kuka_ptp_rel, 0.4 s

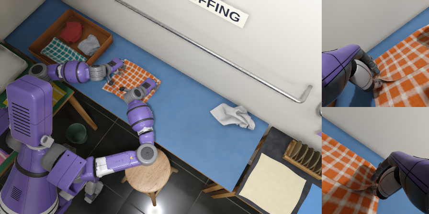R joints 122 53 -83 103 44 -68 65, 667 -226 806, 20 -2 -98, 97 -12 20, 16, tips 15 33 124, 21 63 126, 4 64 126, -14 64 122. L joints 120 17 -79 86 37 -74 64, 686 -31 806, 21 -3 -98, -97 12 -21, 16, tips 15 -32 124, 21 -63 127, 4 -64 126, -13 -66 122. Torso joints 216. Base. Camera 156 -570 2126, 31 16 -93, 49 -87 1

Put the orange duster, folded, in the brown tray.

R: PTP_REL {A1 -0.06, A2 0.40, A3 0.06, A4 1.28, A5 0.07, A6 -0.96, A7 0.33}
R: GRIP(38.6)
R: SET_thumb({thumb_x 0.0, thumb_y -0.3, thumb_z -0.6})
R: SET_index({index_x -1.7, index_y 0.4, index_z -1.7})
R: SET_middle({middle_x -0.1, middle_y 2.1, middle_z -1.3})
R: SET_ring({ring_x 1.4, ring_y 2.3, ring_z -1.3})
L: PTP_REL {A1 -0.05, A2 0.36, A3 0.16, A4 1.28, A5 0.48, A6 -1.19, A7 0.22}
L: GRIP(38.7)
L: SET_thumb({thumb_x 0.4, thumb_y -1.1, thumb_z -0.3})
L: SET_index({index_x 0.3, index_y -2.0, index_z -1.7})
L: SET_middle({middle_x 1.8, middle_y -0.9, middle_z -1.8})
L: SET_ring({ring_x 0.4, ring_y -0.9, ring_z -0.3})
